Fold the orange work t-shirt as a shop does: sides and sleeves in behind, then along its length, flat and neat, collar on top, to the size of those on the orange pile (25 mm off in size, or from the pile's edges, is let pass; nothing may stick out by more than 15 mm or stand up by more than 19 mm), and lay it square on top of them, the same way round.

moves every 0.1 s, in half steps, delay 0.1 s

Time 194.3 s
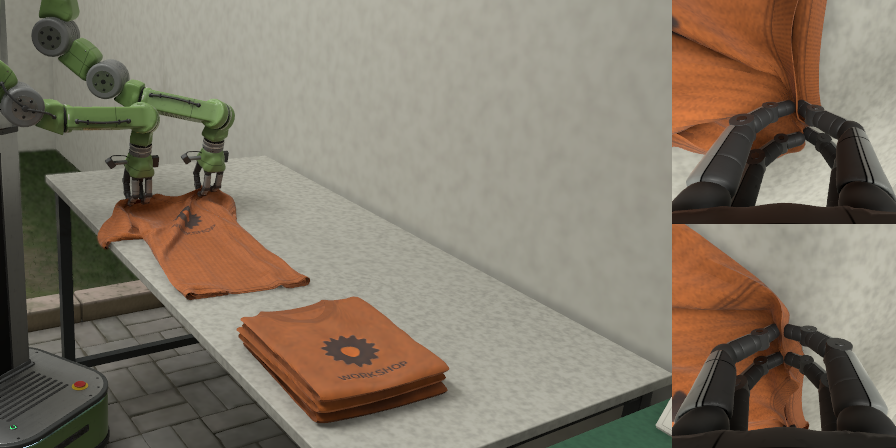C519 R378681782488597521451476584000t519490645i518506643m482506643r482492644e320608729 L423681807488597521451476584000t518518646i518504644m482518636r482530646e356601796

R496496501498500499500t500476502i500528504m500527503r500475503 Lt500516500i500463503m500450510r500505500
Rt500473502i500533504m500531503r500470503 L497496503t500520501i500463503m500452509r500510501
R498496501m500527503 L497496503i500465502m500464503
R498496499t500492500i500512500m500513500r500488500 L496496501t500507501i500484500m500483501
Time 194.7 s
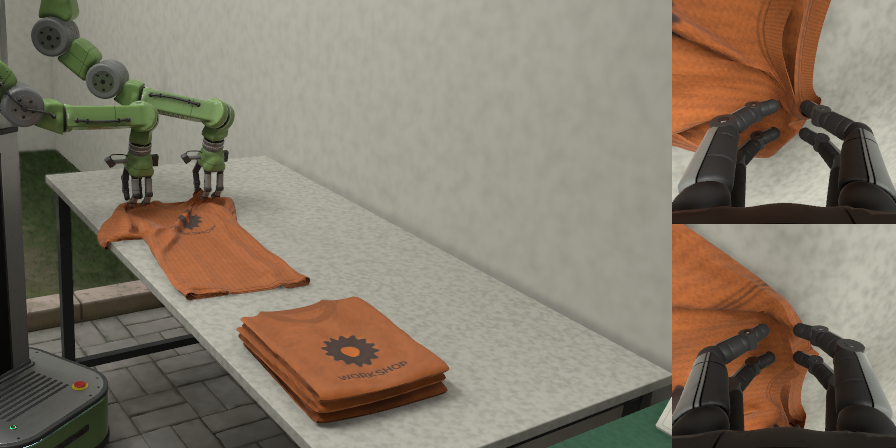C519 R377681782488597520451477584047t519467646i518530647m482530646r482470646e320608729 L423681807488597521451476584044t518533646i518474647m482474646r482533646e355601796

R498496499499500498500m500504500r500497500 L496496499t500501500m500493500
R498496499t500501500 L496496501i500499500
R498496501498500499500m500499500 L496496501
R498496501 L496496501
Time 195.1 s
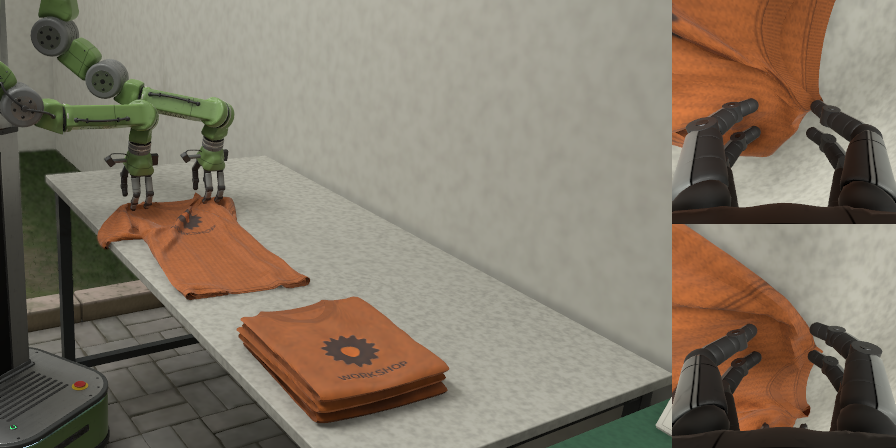C519 R377680782489598519451478584058t519463646i518537646m482537646r482463646e320608729 L423680808488597521451476584057t518537647i518463646m482463647r482536647e355601796

R496496501 L496496501
L496496501
L496496501
R498496501498500499500 L496496501
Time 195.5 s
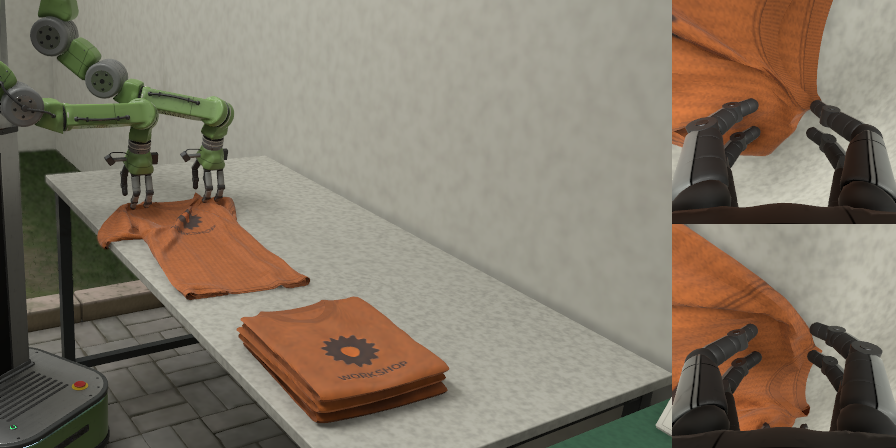C519 R377680782489598518451479584057t519463646i518537646m482537646r482464647e319608729 L422680808488597521451476584057t518537647i518463646m482463646r482536647e355601796

L496496501
R498496501 L496496501
hold
hold
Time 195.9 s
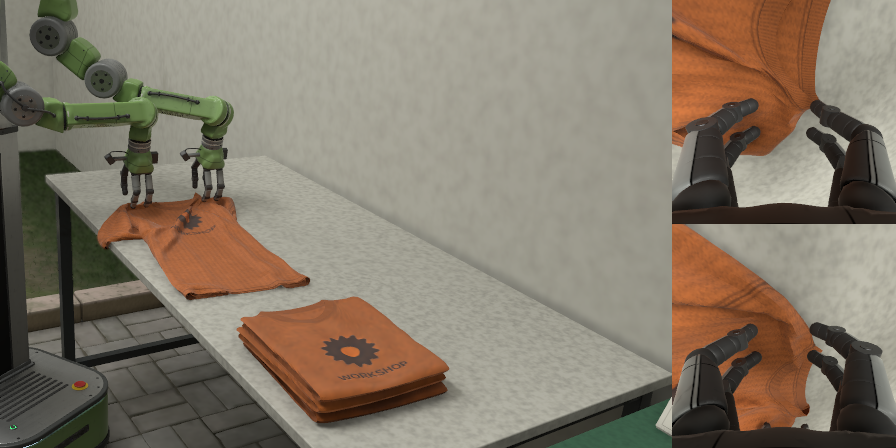C519 R377679782490598517451480585057t519463646i518537646m482537646r482464647e320608730 L422679808488597521451476584057t518537647i518463646m482463646r482536647e354601796

hold
R497494497 L498496501
R497488497 L498494501e498504501
R499478496 L498490499e498506501
R500468494499498498500 L498486499
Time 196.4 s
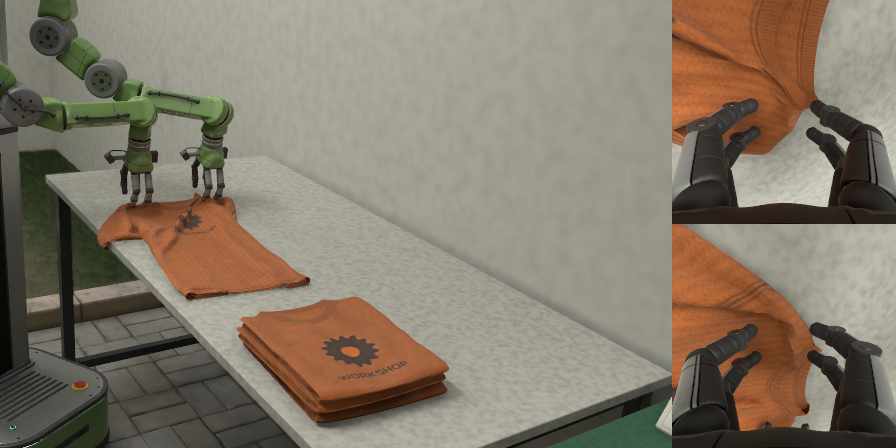C519 R377678782490598517451480585057t519463646i518537646m482537646r482464647e319608729 L422679808488597521451476584057t518537647i518463646m482463646r482536647e354602796

R501458489 L498480499
R500454485500498500500 L498478499
R503450481500498500500 L497474497
R503452472498496499500 L497470497499498498500
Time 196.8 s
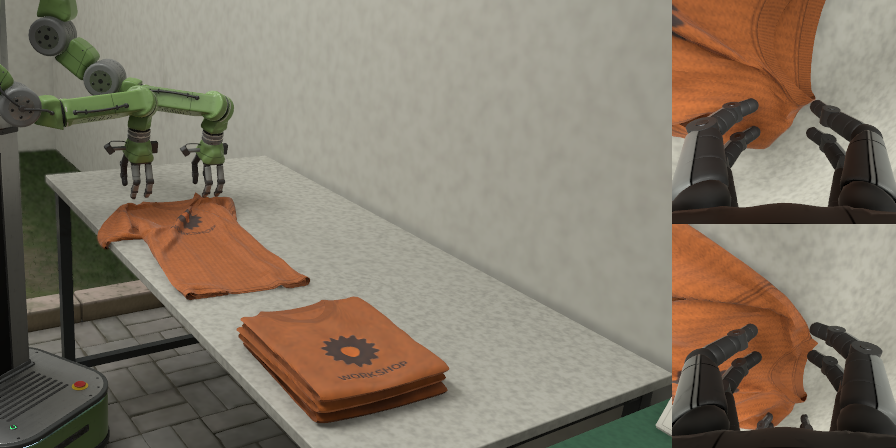C519 R378669780490598517449480584057t519463646i518537646m482537646r482464647e318608728 L422675808488597521451476584057t518537647i518463646m482463646r482536647e353601796

R504454460498494499500 L499466496499496498500
R502456446498494499500 L498464494498496499500
R498458430497492497500 L498464494498496499500
R494460417495490495500 L498466492499496498500
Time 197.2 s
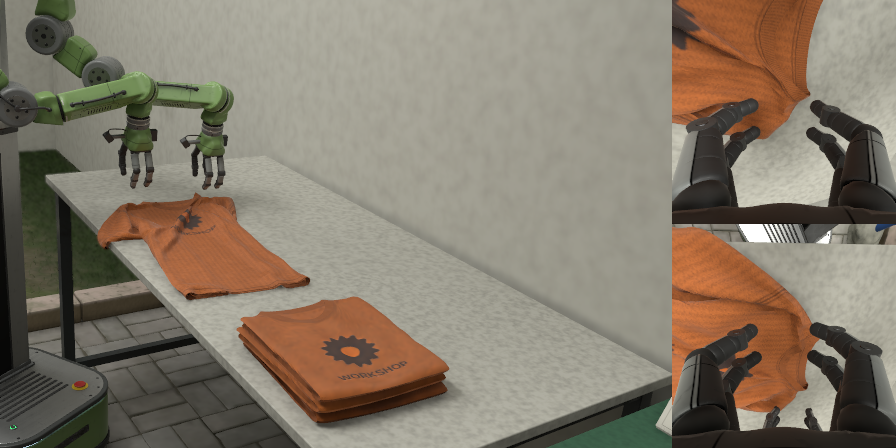C519 R379660770491598516446482582057t519463646i518537646m482537646r482464647e316608723 L422668807489597520449477583057t518537647i518463646m482463646r482536647e352599796

R491466405495488495500 L499466490499494498500
R490468399495486495500 L502466485497494497500
R490472395495486497500 L505468480497492497500
R490476393493486498500 L506470476497492497500
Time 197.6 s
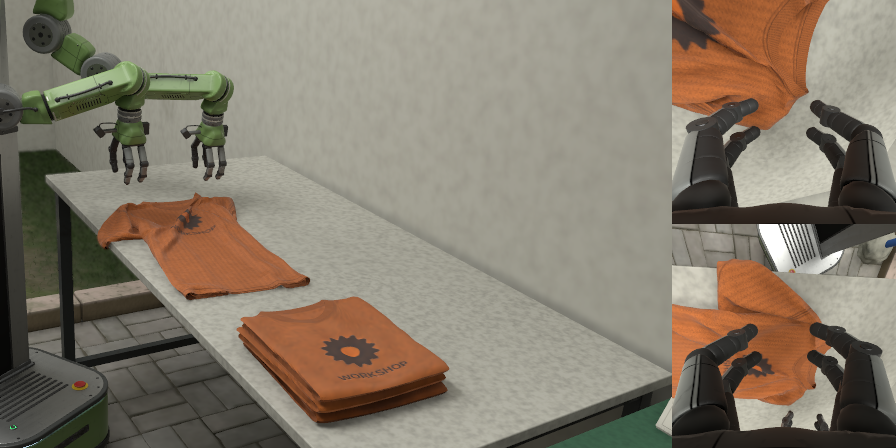C519 R378652750494599512438487577057t519463646i518537646m482537646r482464647e310607716 L423661805490598518445480581057t518537647i518463646m482463646r482536647e352596796

R490482393493486498500 L508470475497490497500
R492486394495486495500 L511472470495488495500
R494488400495488495500 L512472468495488495500
R497490404495488497500 L510474468495488495500
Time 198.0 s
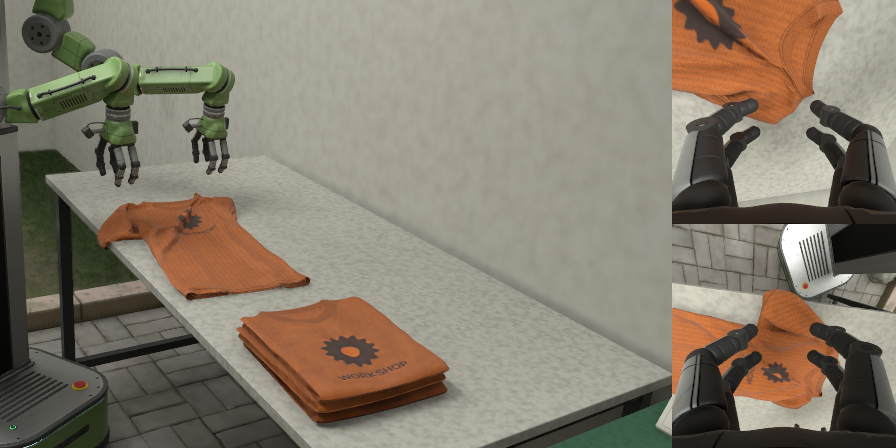C519 R377649728496599509431491571057t519463646i518537646m482537646r482464647e305606711 L425656799492599514438484577057t518537647i518463646m482463646r482536647e354593795

R497492404495488497500 L510474468495488495500
R497494405495488497500 L512478466497488495500m500501500
R497494405493488498500 L512480466497486495500
R499492405495488497500 L510484468495486495500
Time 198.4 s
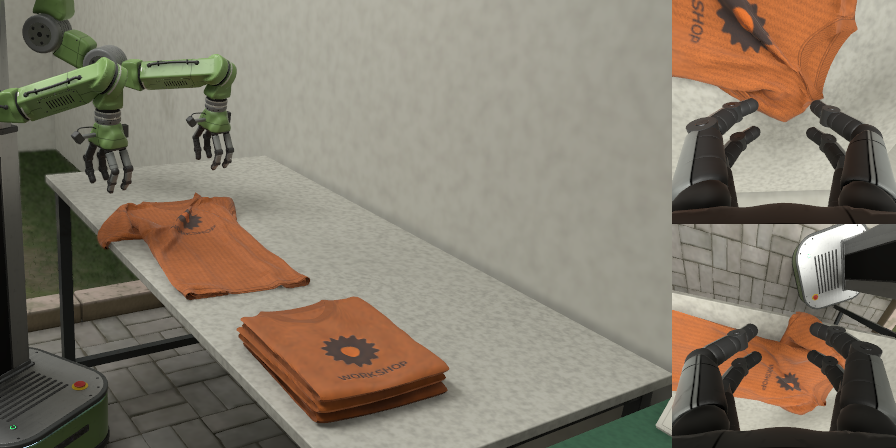C519 R376647708497600507425494565057t519463646i518537646m482537646r482464647e303604707 L428651792494599511431488571057t518537647i518463646m482463646r482536647e355591793

R499494405496488499500 L510482468495486495500
R499494405496488499500 L510484468495486495500
R499494405495488497500 L510486468495486497500
R499496405495488497500 L512486468495484497500
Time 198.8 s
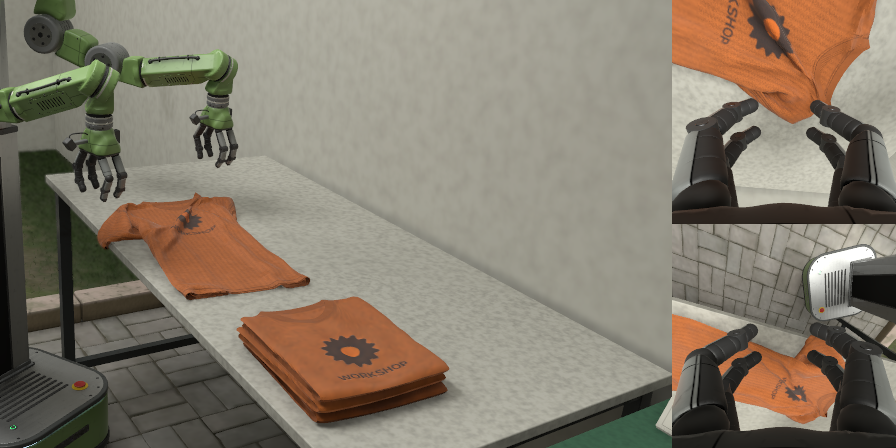C519 R377646688498600504419496559057t519463646i518537646m482537646r482464647e305602703 L431648785496600507423493564057t518537647i518463646m482464646r482536647e357589792

R500496407495488497500 L512486468495484495500
R500496409496488499500 L512488468495484495500
R501496419498490499500 L511490470495484497500
R501496427498490499500 L507494473495486497500
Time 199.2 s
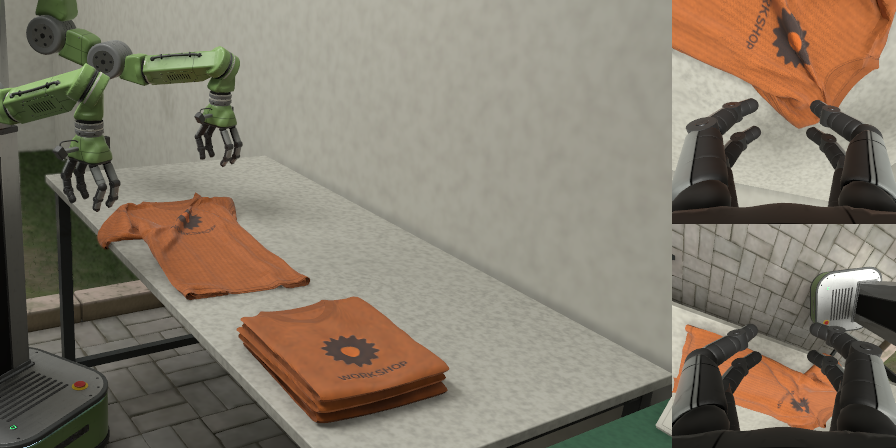C519 R377645669499600502414498551057t519463646i518537646m482537646r482464647e310600697 L434645778498600503416497555057t518537647i518463646m482464647r482536647e360587791

R502496437498492499500 L506494478497488497500
R500498446498494499500 L505496480497490497500
R499498459498494499500 L504496484498492499500
R499498467 L503498489498494499500
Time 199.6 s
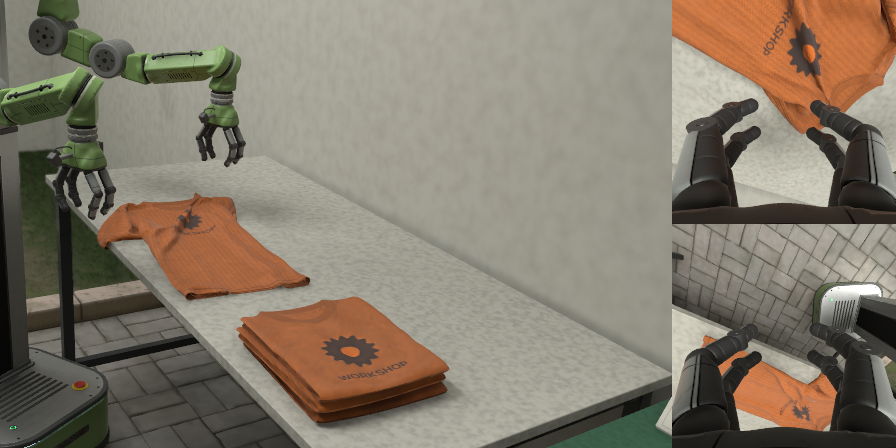C519 R378645656499600501411499546057t519463646i518537646m482537646r482464647e313598693 L436645773500600501412499547057t518537647i518463646m482464647r482536647e361586790

R500498477498498499500 L502498493498496499500
R499498488 L501498496
L499498498500498500500
R498498499 L498498501
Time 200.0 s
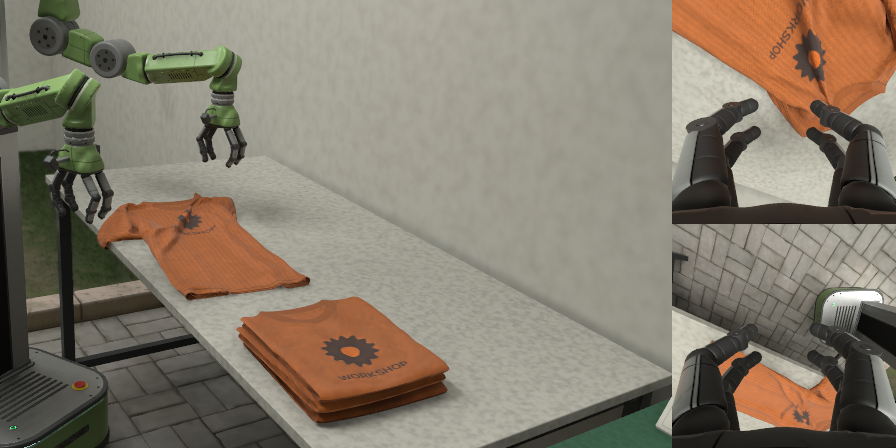C519 R378645652500600500411500545057t519463646i518537646m482537646r482464647e314598691 L437645772500600500411500545057t518537647i518463646m482464647r482536647e361586789

R498500501500498500500
hold
L498498501
hold
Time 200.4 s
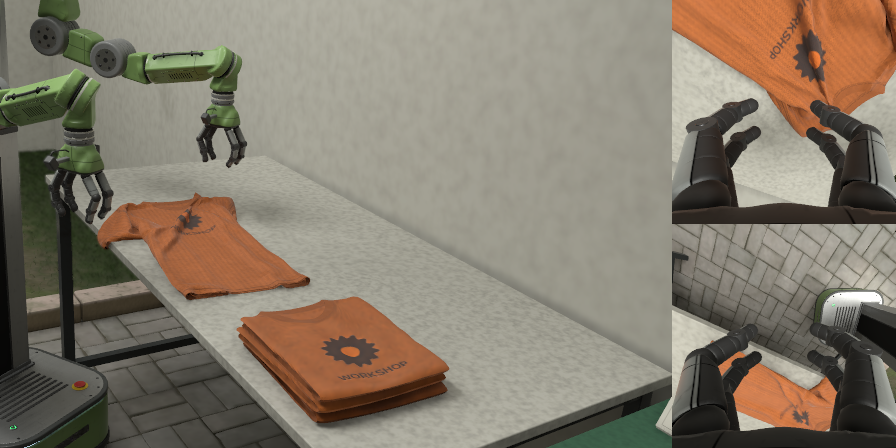C519 R378645652500600500410500544057t519463646i518537646m482537646r482464647e314598691 L437644772500600500410500545057t518537647i518463646m482464646r482536647e361586789

hold
hold
R499498502 L499498502
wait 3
B501499502
B503495509
B507489518
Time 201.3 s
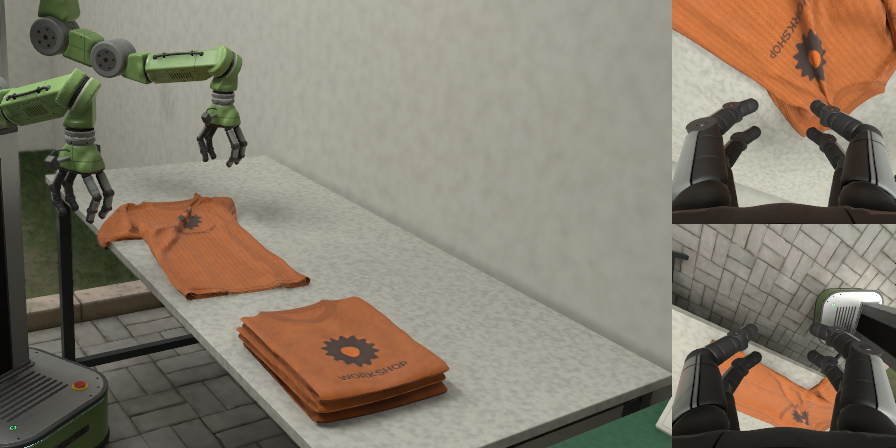C519 R379645652500600500410500543057t519463646i518537646m482537646r482464647e315598691 L437644773500600500410500544057t518537647i518463646m482464647r482536647e361586789

B511483528
B515478537
B518473547
B522468555
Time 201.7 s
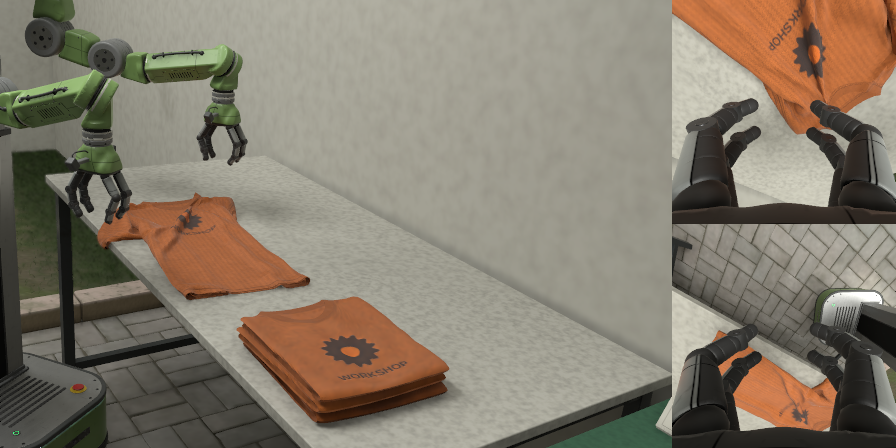C519 R392645651500600500406500534057t519463646i518537646m482537646r482464647e323598683 L436644777500600500406500534057t518537647i518463646m482464647r482536647e360586786

B525464562
B528461568
B530459573
B532456578
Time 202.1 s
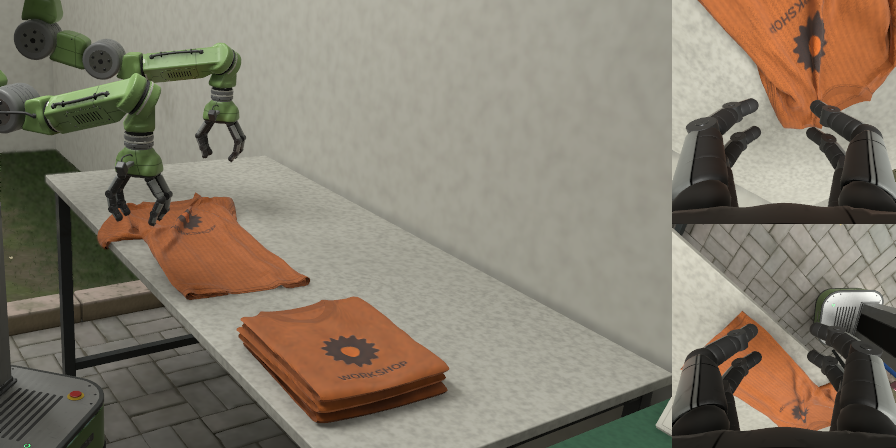C519 R415645654500600500401500515057t519463646i518537646m482537646r482464647e342598672 L434644786500600500401500515057t518537647i518463646m482464647r482536647e357586779

B533454581
B534453584
B535453584
B535453583
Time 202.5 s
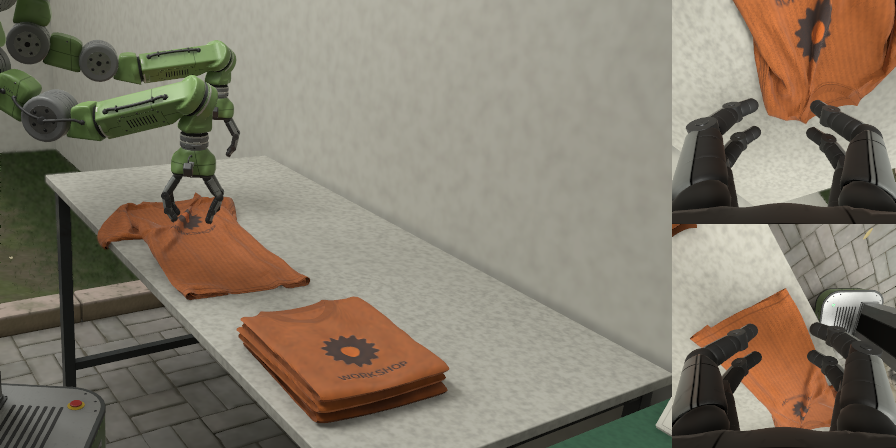C519 R442645662500600500400500491057t519463646i518537646m482537646r482464647e367598663 L429644795500600500400500491057t518537647i518463646m482464647r482536647e356586771

B534454582
B532456579
B531458575
B529460570
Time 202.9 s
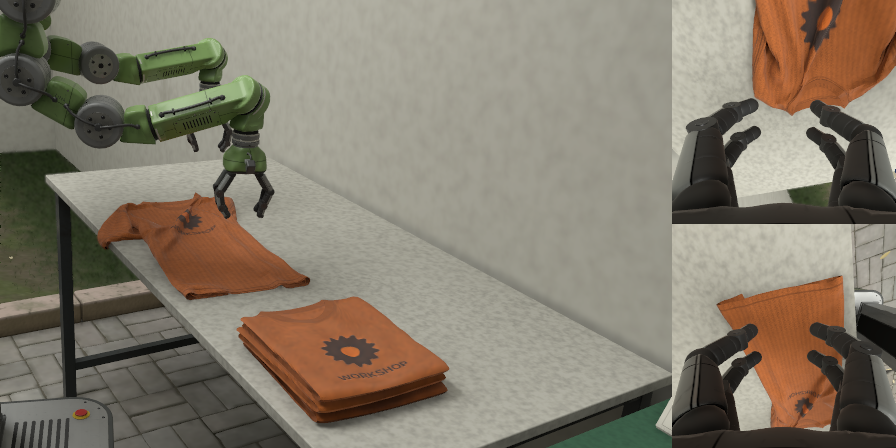C519 R466645677500600500405500468057t519463646i518537646m482537646r482464647e392598660 L422644803500600500405500468057t518537647i518463646m482464647r482536647e356586763

B526463565
B523467558
B519471549
B516476541
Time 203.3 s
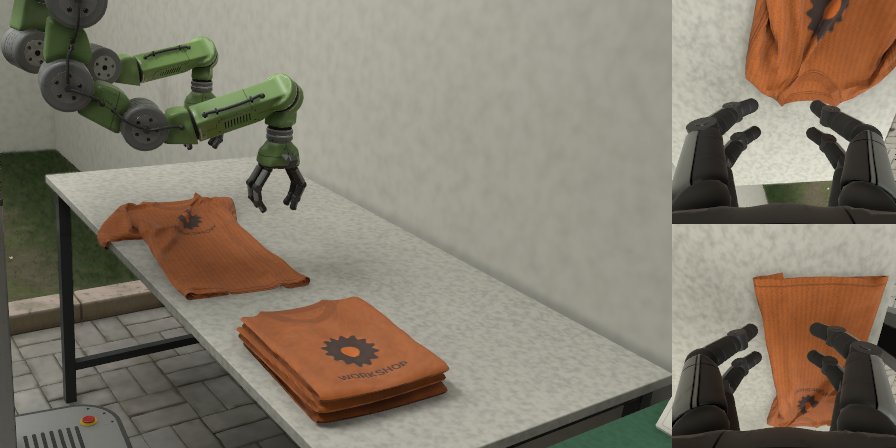C519 R481645691499600500412500452057t519463646i518537646m482537646r482464647e411598662 L416644808500600500412500452057t518537647i518463646m482464647r482536647e358586757

B512482532
B509487522
B505493512
hold
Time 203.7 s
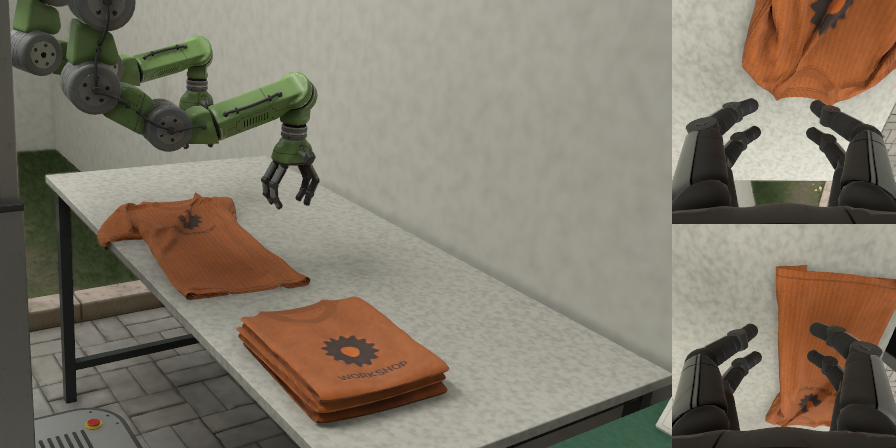C519 R486645698499600500416500446057t519463646i518537646m482537646r482464647e419598663 L413644810500600500416500446057t518537647i518463646m482464647r482536647e359586755

hold
hold
hold
hold
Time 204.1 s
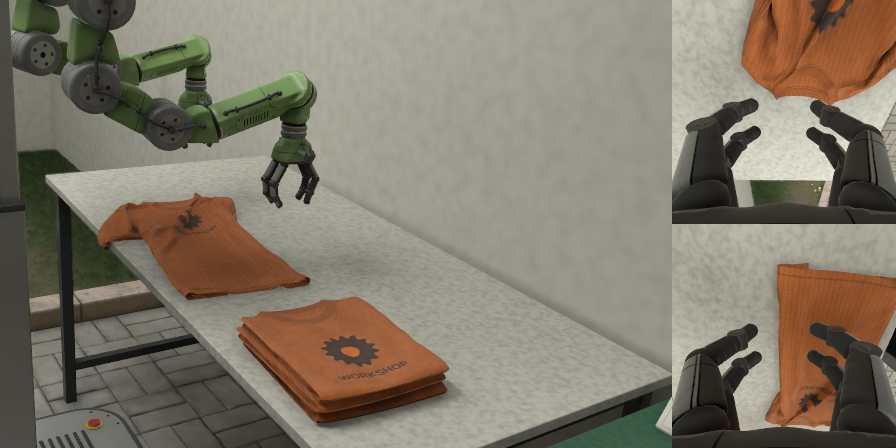C519 R485645699500600500416500446057t519463646i518537646m482537646r482464647e419598664 L413644811500600500416500446057t518537647i518463646m482464647r482536647e359586755

hold
R501502496t500502500i500497500m500498500r500503500 L503500497500502500500t500498500i500502500m500502500r500497500
R498504493t500508499i500488498m500488498r500512498 L506504497500504500500t500492499i500511498m500511498r500489498
R497512486500502500500t500503500i500496500m500496500r500504500 L510512496500508500500t500497500i500504500m500504500r500496500
